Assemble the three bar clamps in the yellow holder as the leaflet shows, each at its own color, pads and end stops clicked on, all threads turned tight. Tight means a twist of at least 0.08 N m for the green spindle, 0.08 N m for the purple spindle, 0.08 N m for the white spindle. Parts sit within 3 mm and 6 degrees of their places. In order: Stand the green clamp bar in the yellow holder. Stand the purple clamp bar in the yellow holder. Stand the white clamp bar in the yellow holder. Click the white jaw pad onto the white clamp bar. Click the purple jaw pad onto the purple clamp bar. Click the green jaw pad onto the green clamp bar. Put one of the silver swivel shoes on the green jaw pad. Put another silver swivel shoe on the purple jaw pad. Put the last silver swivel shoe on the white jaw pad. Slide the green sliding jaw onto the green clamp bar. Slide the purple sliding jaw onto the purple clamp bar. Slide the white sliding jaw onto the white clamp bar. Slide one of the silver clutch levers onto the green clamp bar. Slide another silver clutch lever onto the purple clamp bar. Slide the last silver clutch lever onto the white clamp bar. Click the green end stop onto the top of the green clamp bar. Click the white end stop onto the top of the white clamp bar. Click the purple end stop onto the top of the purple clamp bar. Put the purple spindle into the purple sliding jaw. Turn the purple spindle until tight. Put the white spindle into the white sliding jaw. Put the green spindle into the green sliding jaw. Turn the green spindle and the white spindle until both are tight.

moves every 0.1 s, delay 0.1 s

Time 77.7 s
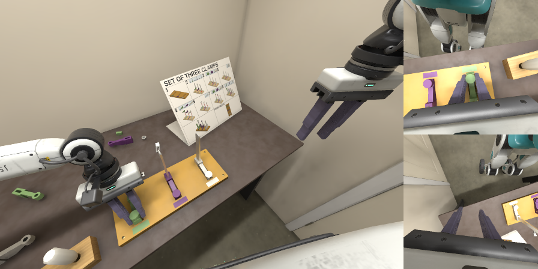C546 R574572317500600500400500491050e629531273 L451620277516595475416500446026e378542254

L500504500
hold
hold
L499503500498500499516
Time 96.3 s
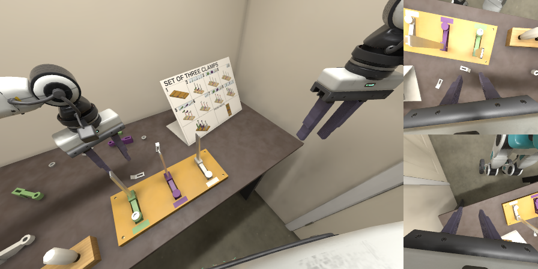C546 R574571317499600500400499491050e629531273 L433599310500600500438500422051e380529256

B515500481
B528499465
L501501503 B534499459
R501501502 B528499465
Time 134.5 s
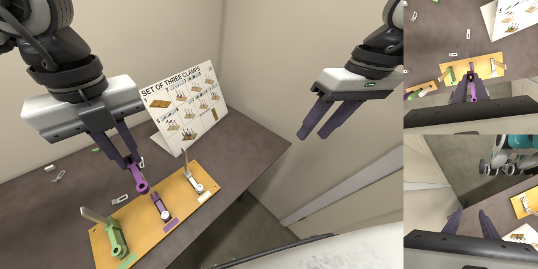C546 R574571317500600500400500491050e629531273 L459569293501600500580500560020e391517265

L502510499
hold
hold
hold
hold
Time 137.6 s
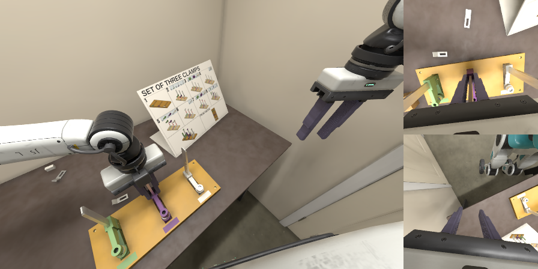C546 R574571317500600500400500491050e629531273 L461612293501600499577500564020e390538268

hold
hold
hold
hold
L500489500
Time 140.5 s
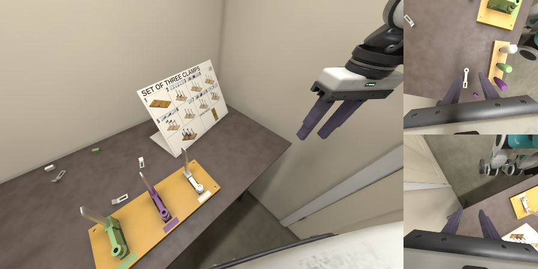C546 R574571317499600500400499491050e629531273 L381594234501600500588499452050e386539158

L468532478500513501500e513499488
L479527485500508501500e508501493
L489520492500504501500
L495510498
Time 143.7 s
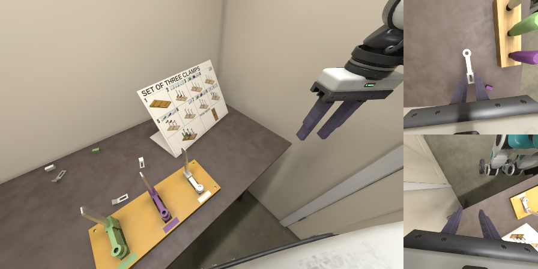C546 R574571317500600500400500491050e629532273 L367611224500600500570500428020e391540153

L533458525500512499500e483499516
L538464529500515499500e477500523
L541469531500516499500
L543472532500517499500
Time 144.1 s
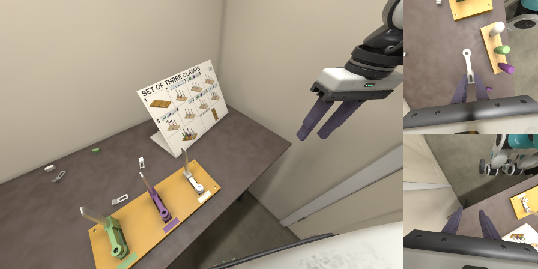C546 R574571317500600500400500491050e629532273 L382594235499600500554500416020e385540159

L544474532500517499500
L545475533500517499500
L546477534500518499500
L546479535500518498500
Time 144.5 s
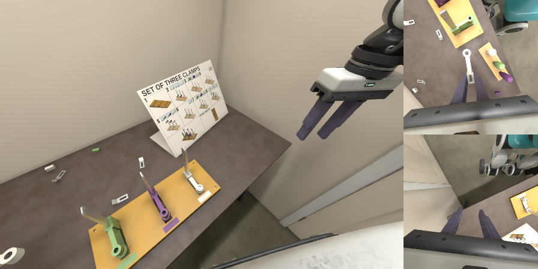C546 R574571317500600500400500491050e629532273 L401582249499600500530500405020e371537181

L547480535500518498500
L547481535501518499500e499484578
L548483535501518499500e508482575
L548485535500518499500e517482573
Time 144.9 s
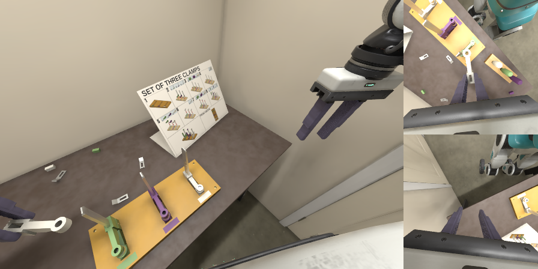C546 R574571317500600500400500491050e629532273 L421574265500600500502500400020e365532216

L548487535500519499500e524484568
L549489536501519498500e529478557
L549491536501519498500e533477550
L549493536501519499500e537477545
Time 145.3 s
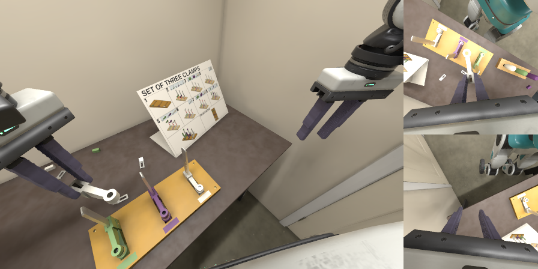C546 R574571317500600500400500491050e629532273 L442568280500600499474499404020e375523247

L549495536501519499500e540483542
L549497537501519499500e542490539
L548499537501519499500
L548502537501518499500
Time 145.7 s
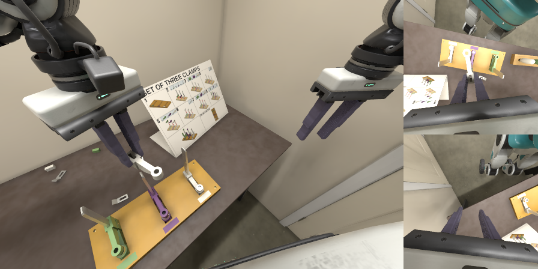C546 R574571317500600500400500491050e629532273 L461566294500600498450499414020e393516267

L547505535501518499500
L540507530501516499500
L531509524501512499500
L518512516501507499500
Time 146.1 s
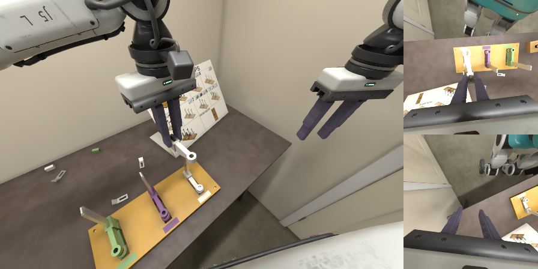C546 R574571317500600500400500491050e629532273 L482569310500600498427498432020e414516280

L508512508501504499500
L502507504
L500502501
hold
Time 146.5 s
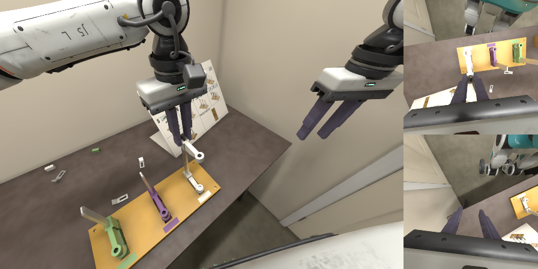C546 R574571317500600500400500491050e629532273 L486573313501600499423500436020e419519282

hold
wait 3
L499505501
L499511501500499499500
L499511500
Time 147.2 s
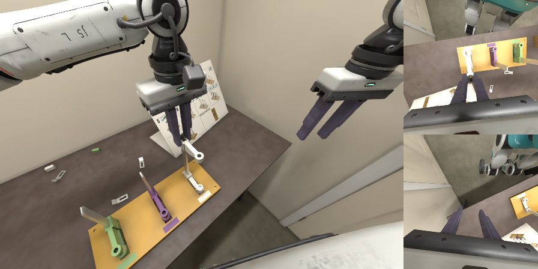C546 R574571317499600500400499491050e629532273 L486573313501600499423500436020e419519282

L500509500
L501510500
L500515500
L500522500
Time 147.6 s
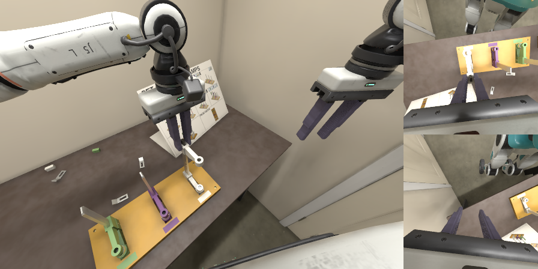C546 R574571317499600500400499491050e629532273 L486579313502600499424500435020e417522283

L500528500
L500532500
L500534500
L500535500e499513501
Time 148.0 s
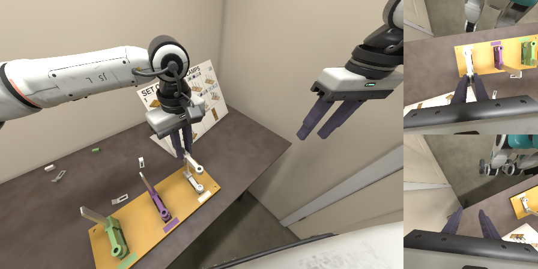C546 R574571317499600500400499491050e629532273 L486591313502600499424500435020e417528283

L500534500e500513501
L500531500
L500527499
L500519500500500500500
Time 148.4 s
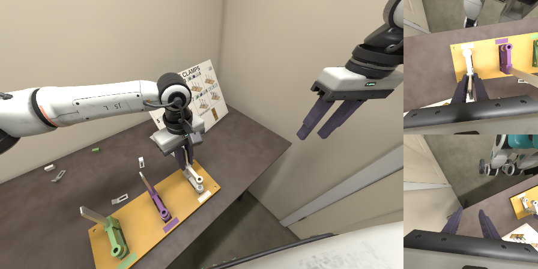C546 R574571317499600500400499491050e629532273 L486606313501600499424500435020e416535284

L500513500
L500506500
hold
hold
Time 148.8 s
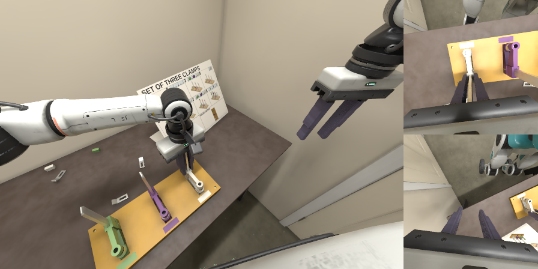C546 R574571317499600500400499491050e629532273 L486612313501600499424500435020e416538284

L500501500500500500517
hold
hold
hold
hold
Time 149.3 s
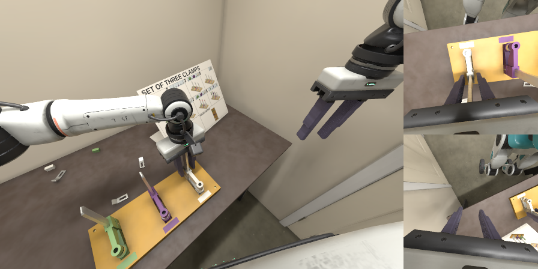C546 R574571317500600500400500491050e629532273 L486612313501600499424500435037e417538284

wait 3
L499491502
L497482506500501500509
L492482518500502500500
L484487529500504500500
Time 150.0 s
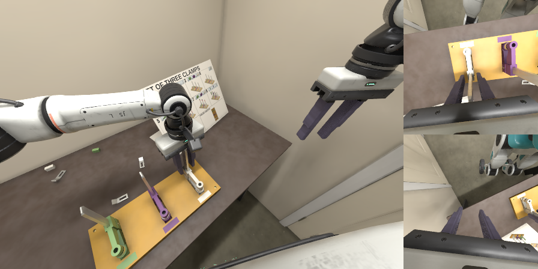C546 R574571317499600500400499491050e629532273 L485609315501600499424500436037e416536284

L472495532500506500500
L460502529500508500500
L450507518501509501500
L445509506501509501500
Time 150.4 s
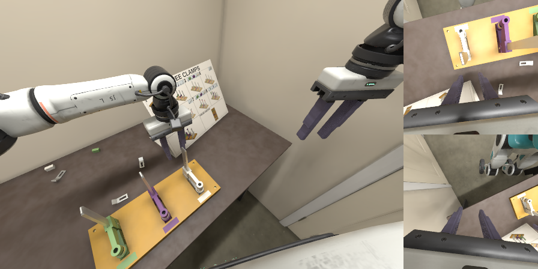C546 R574571317499600500400499491050e629532273 L473606327501600498418500443046e413535282

L444511498501509500500
L445512494501509500500
L452512496500508501500
L462512500500506501500
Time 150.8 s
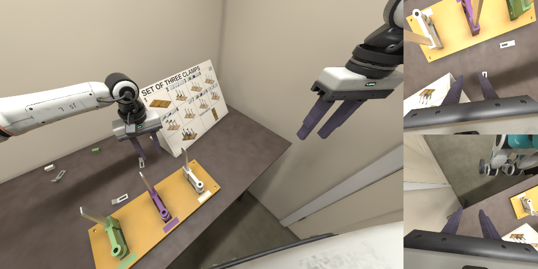C546 R574571317499600500400499491050e629532273 L448610327501600500411501455046e396538273

L477512502500504501500
L489511502
L496507501
hold
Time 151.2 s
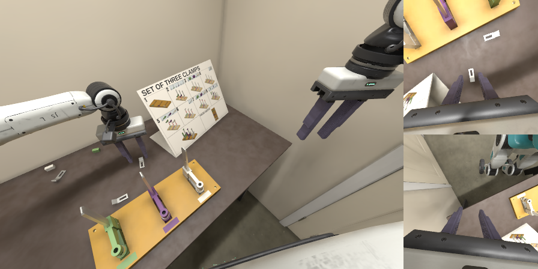C546 R574571317499600500400499492050e629532273 L437616328500600500408500461046e391540269

hold
hold
hold
L501506500500501500500
L501513500
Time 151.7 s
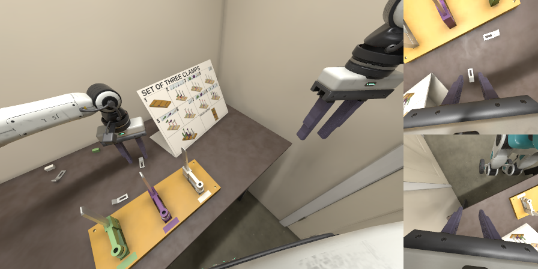C546 R574571317500600500400500491050e629532273 L437616328500600500408500461046e391540269

L500520500
L499522500501500500500
L500518500
L500512500
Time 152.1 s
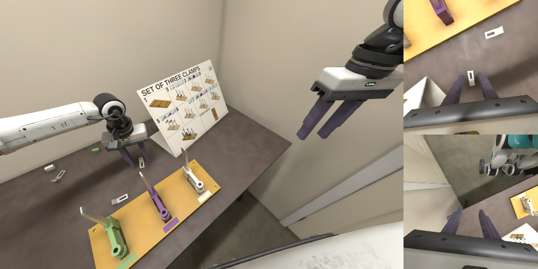C546 R574571317500600500400500491050e629532273 L437624328500600500408500462046e392544269

L500506500
hold
hold
L500500500500500500460
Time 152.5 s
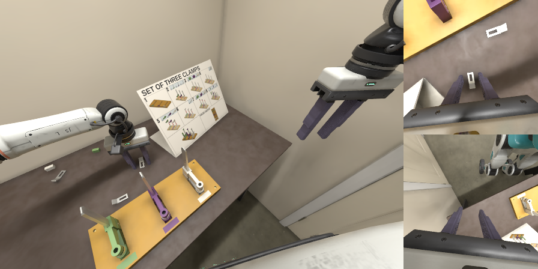C546 R574571317500600500400500491050e629532273 L437627328500600500408500461046e392546269

L500500500500500500460
L500500500500500500460
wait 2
L500500500500500500475
hold
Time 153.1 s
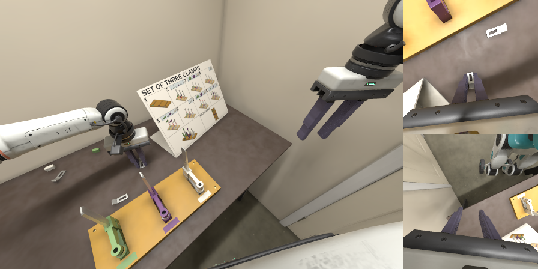C546 R574571317499600500400499491050e629532273 L437627328500600501408500462017e392546269

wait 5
L500491498
L500480494500499500500
L499469485500497500500
L499462475499496500500e484479486
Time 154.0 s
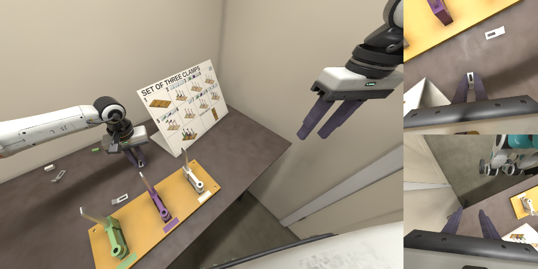C546 R574571317499600500400499491050e629532273 L437623326500600501408500461017e390544268

Re500497499 L499456468499495499500e483476483
L500454463499495500500
L499454459499494500500
L499455458498493500500
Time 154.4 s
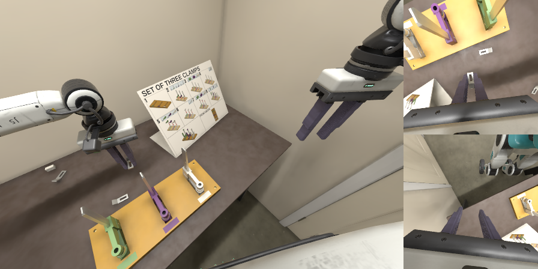C546 R574572317500600500400499491050e629531273 L437605313500600501411501454017e383535260

L499457455498493500500
L499460453499493500500
L499464451499493500500
L499469450498493499500e489485473
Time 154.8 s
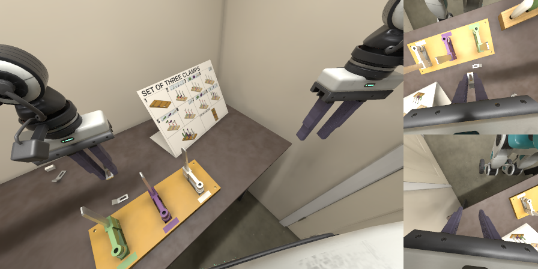C546 R574572317499600500400499491050e629531273 L436586294500600502416501445017e376527249

L499477455498493499500
L500487464498494500500
L500498477
L500506489499499500500
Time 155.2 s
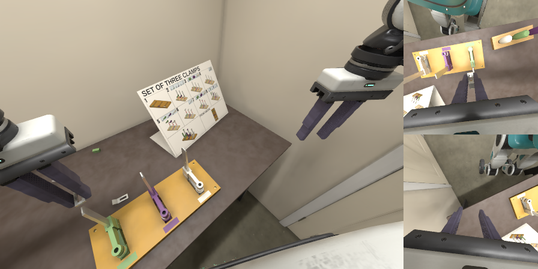C546 R574572317499600500400499491050e629531273 L436576275500600501422501437017e372522238

L500506496
L500502499
hold
hold
hold
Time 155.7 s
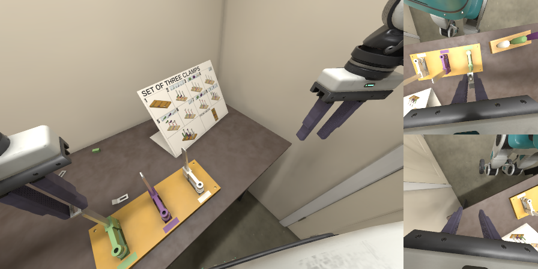C546 R574572317500600500400500491050e629531273 L436577271500600500423500436017e371523237

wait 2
L500506500499499500500
L500511500
L500511501
L500510500
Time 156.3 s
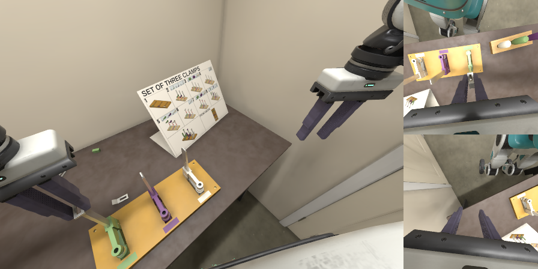C546 R574572317500600500400500491050e629531273 L436580271500600499423500436017e371524237

L500512500
L500515500
L500522500
L501529500
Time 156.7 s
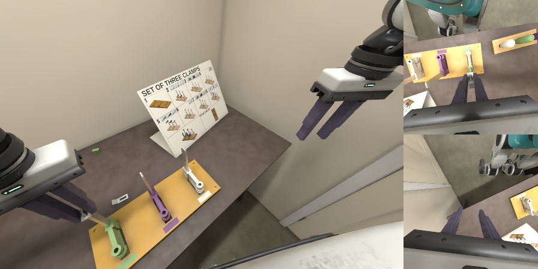C546 R574572317499600500400499491050e629531273 L436585272500600499424500436017e370527237

L500533500e498512499
L500534500e499510499
L500532500
L500528500
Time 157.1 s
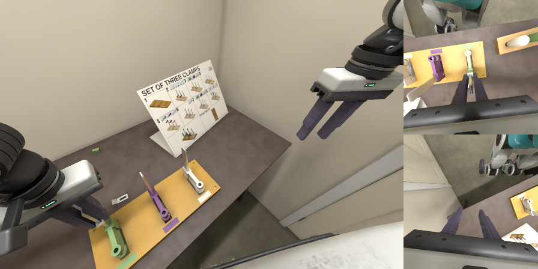C546 R574571317500600500400500491050e629531273 L436600272500600499424500436017e370532237

L500520500
L500513500
L500506500
hold
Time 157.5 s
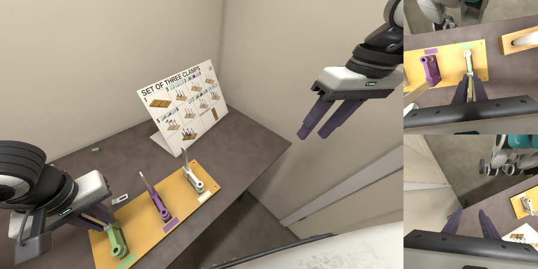C546 R574571317499600500400499491050e629531273 L436609272500600499423500436017e370536237

hold
L500500500500500500516
hold
hold
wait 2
